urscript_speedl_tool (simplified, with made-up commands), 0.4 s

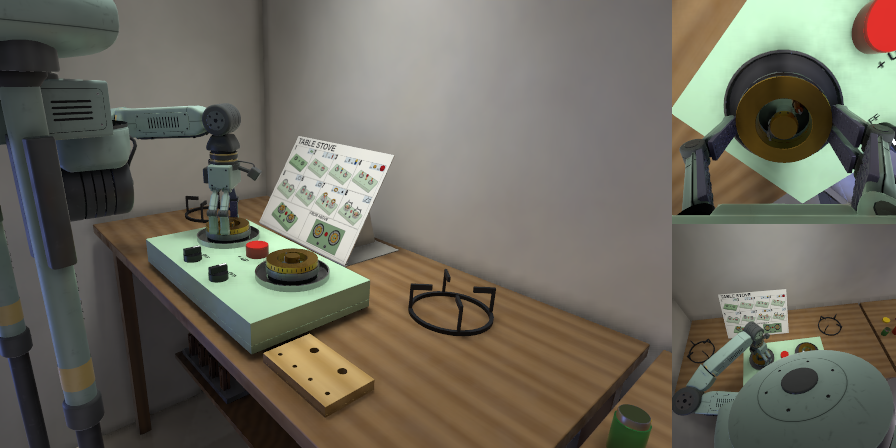R -253 342 1027, 0 100 0, -8 0 -100, 102. Base. Camera 445, 1 31 95, 100 -3 0

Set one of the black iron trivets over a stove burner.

speedl(in_tool([0.000, 0.000, 0.000, 0.00, 0.00, 0.00]), a=5)
rq_move(14)
set_base([0.000, 0.000, 0.000])
